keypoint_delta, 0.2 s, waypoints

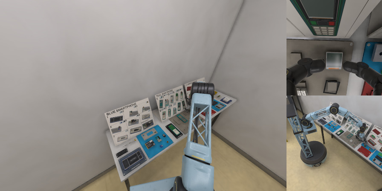R 556 789 844, 3 100 2, 86 -4 51, 34, tips 0 -30 158, 30 125 157, 0 27 160, -30 125 157. Base. Camera 1635, 0 56 83, 100 0 0

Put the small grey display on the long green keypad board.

R500505499504500503496500498t500500500i500500500m500500500r500500500 B500500500
